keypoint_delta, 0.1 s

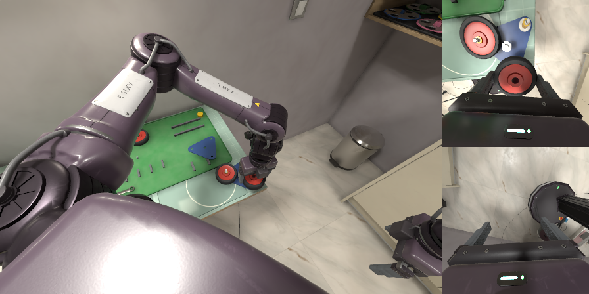R 406 500 49, -1 100 0, -70 0 -71, 110. L 119 589 290, 0 100 0, 97 0 24, 89. Base. Head 30 54. Camera 1472, 0 81 59, 100 0 0

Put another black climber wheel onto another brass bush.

R500500500500500500500500500 L500503500491500497510500501 B500500500 E500500
